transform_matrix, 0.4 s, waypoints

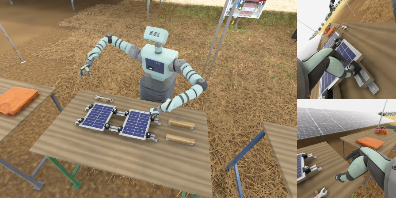R 517 -472 190, 49 50 -71, 71 -70 -1, 35, tips 13 7 105, 13 71 105, 5 36 62. L 548 205 81, 1 -5 -100, -20 98 -5, 12, tips 13 -22 105, 13 -57 106, 6 -36 62. Base. Camera 1214 485 966, -64 -31 -70, -46 89 3
right matrix: 0.503 0.714 0.487 0.517 0.507 -0.700 0.503 -0.472 0.700 -0.006 -0.714 0.190; gripper: 0.035; thumb: 0.013 0.007 0.105; index: 0.013 0.071 0.105; middle: 0.005 0.036 0.062
left matrix: -0.979 -0.203 0.011 0.548 -0.203 0.978 -0.049 0.205 -0.001 -0.050 -0.999 0.081; gripper: 0.012; thumb: 0.013 -0.022 0.105; index: 0.013 -0.057 0.106; middle: 0.006 -0.036 0.062
base: 0.000 0.000 0.000

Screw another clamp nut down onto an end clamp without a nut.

right matrix: 0.503 0.714 0.487 0.517 0.508 -0.700 0.503 -0.471 0.700 -0.006 -0.714 0.191; index: 0.013 0.072 0.105; middle: 0.005 0.037 0.062
left matrix: -0.971 -0.238 0.019 0.548 -0.238 0.970 -0.056 0.203 -0.005 -0.059 -0.998 0.080; gripper: 0.006; thumb: 0.012 -0.027 0.105; index: 0.013 -0.052 0.106
